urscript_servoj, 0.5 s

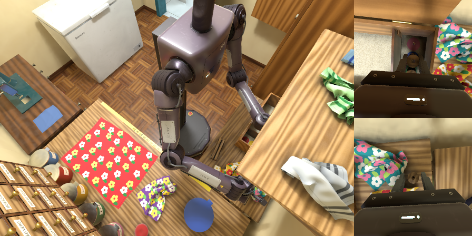R joints 32 37 -37 71 -47 -41 76, 615 -291 893, 42 0 -91, 0 -100 0, 44. L joints 26 -9 -35 70 21 -78 15, 594 -17 939, 35 0 -94, 0 -100 0, 29. Torso joints 878. Base. Camera 341 -485 1879, -28 31 -91, 79 62 -4
servoj([0.5523, 0.6501, -0.6434, 1.2429, -0.8257, -0.7233, 1.3280]) # right
rq_move(153) # right
servoj([0.4456, -0.1515, -0.6041, 1.2176, 0.3591, -1.3631, 0.2671]) # left
rq_move(188) # left
set_torso([0.878])
set_base([0.000, 0.000, 0.0000])

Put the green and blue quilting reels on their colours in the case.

servoj([0.5480, 0.6391, -0.6621, 1.2106, -0.7818, -0.7057, 1.2974]) # right
servoj([0.4432, -0.1428, -0.6037, 1.1984, 0.2962, -1.3407, 0.3284]) # left
rq_move(197) # left
